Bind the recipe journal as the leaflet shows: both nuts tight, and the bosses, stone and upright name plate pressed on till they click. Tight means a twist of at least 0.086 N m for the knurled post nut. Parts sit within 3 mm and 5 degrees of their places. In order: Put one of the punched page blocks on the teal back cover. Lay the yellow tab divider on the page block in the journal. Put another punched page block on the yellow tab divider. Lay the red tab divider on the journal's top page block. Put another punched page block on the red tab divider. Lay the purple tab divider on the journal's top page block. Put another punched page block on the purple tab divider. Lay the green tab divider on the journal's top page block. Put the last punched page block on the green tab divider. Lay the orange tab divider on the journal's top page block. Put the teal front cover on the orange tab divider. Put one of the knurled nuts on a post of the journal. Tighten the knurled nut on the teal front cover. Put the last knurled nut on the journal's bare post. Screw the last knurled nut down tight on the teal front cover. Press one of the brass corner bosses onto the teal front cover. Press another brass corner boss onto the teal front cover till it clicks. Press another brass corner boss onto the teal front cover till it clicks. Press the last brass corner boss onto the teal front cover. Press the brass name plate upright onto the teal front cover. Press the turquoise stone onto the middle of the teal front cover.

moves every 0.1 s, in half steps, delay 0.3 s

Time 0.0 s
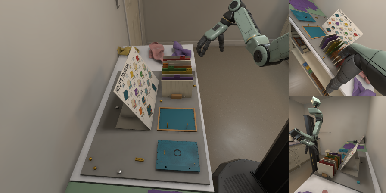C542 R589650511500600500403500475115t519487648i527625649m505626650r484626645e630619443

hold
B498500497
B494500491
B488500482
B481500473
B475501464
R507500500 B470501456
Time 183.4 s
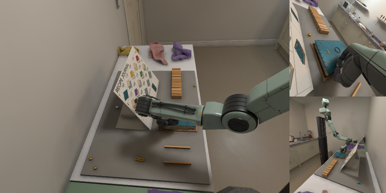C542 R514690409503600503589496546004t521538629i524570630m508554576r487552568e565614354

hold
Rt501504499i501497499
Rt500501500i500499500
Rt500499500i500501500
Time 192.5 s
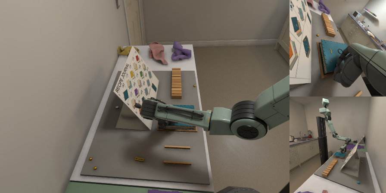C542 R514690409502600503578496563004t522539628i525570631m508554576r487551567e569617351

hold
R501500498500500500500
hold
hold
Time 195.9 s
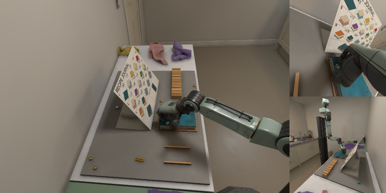C542 R513690411499600502429497570012t522534629i523578631m508552589r487548579e606630338

R499500502500452500500
R499500502500450500500
R499500502500446500500
R498500499498440499500
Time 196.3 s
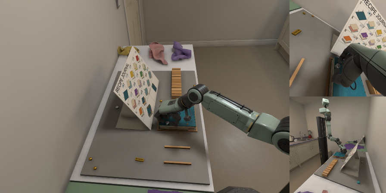C542 R513690410497600501408497539012t522534629i523578631m508552589r487548579e605629341

R498500499498436499500
R497500500498432499500
R497500500498426499500
R500500500498422499500
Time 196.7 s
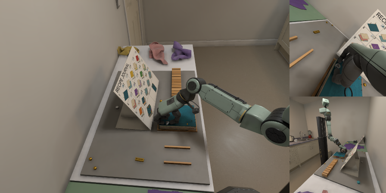C542 R512690410497600501400497496012t522534629i523578631m508552589r487548579e600628349

R498500499498420499500
R498498499498420499500
R500498497500426497500
R500498497500432497500
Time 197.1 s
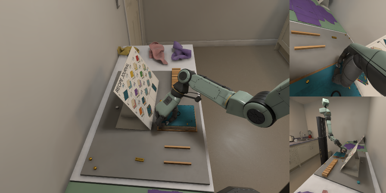C542 R512690410497600499418497443012t522534629i523578631m508552589r487548579e590622364

R501498496498444496500
R500498497500472497500
R501498498500492497500
hold
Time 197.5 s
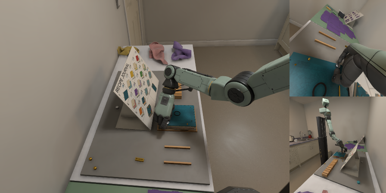C542 R512690410498600498460497409012t522534629i523578631m508552589r487548579e576610378

hold
Rt500502500i500497500
Rt500504500i500495500
R500502500t500504500i500495500
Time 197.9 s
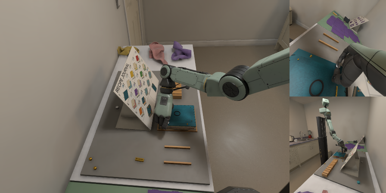C542 R512690409499600497467497406012t522534629i523578631m508552589r487548579e571606381

Rt500503500i501495500
Rt500502500i501495500
Rt500497500i501495500
Rt500500499i500498498
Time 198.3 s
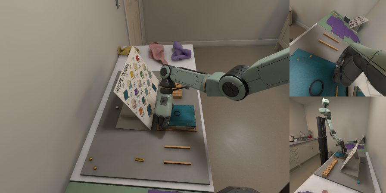C542 R512690409500600497467497406006t522538629i524574631m508552589r487548579e571606381

Rt501504498i501495497m500500497r500500497
Rt501508496i501493495m500500496r500500496
Rt501507497
R500498500500510500500t501508497i502491496m500500496r500500497
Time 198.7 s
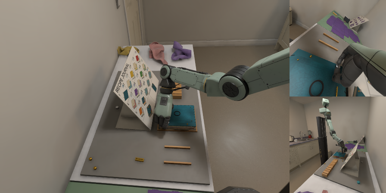C542 R512690409500600497467497406005t522537628i524571631m508552589r487548579e571606381

R499498502500536500500m500500496r500500497
R500500503500558500500m500500496r500500497
R503500502500568503500m500500496r500501497
R503500502500574503500m500500496r500501497
